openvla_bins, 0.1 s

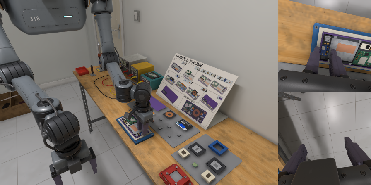R -196 268 533, 1 86 52, -85 28 -45, 94. L 16 178 799, 1 86 52, -55 -43 72, 26. Base. Camera 603, -1 -86 -52

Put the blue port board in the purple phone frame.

128 128 128 128 128 128 255 128 127 127 128 128 128 0 128 128 128
